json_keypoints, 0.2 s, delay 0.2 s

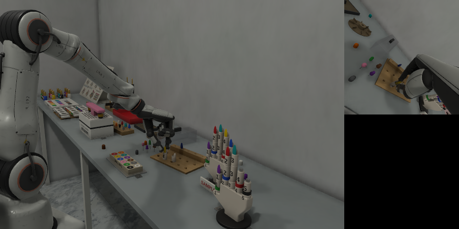R 624 -84 68, 3 -28 -96, 92 -37 13, 0, tips 20 52 176, 22 83 178, 9 64 89, -14 60 80, -31 59 72. Base. Camera -328 -705 508, 82 50 -26, 53 -85 2
{"arm": {"points": [620.5, -50.8, 182.7, 614.6, -80.6, 66.2, 633.0, -87.9, 68.9], "thumb": [20.2, 52.5, 176.1], "index": [22.4, 82.9, 177.6], "middle": [9.3, 64.2, 89.0], "ring": [-13.8, 59.7, 79.8], "little": [-30.9, 59.2, 72.3]}, "base": [0.0, 0.0, 0.000]}

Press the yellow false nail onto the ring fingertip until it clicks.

{"arm": {"points": [621.5, -66.9, 188.1, 612.6, -81.0, 68.3, 641.5, -90.6, 71.2], "thumb": [21.4, 44.5, 176.1], "index": [21.4, 91.9, 177.6], "middle": [9.4, 62.6, 96.9], "ring": [-13.8, 57.6, 88.3], "little": [-30.0, 55.9, 79.7]}, "base": [-0.1, 0.1, 0.000]}
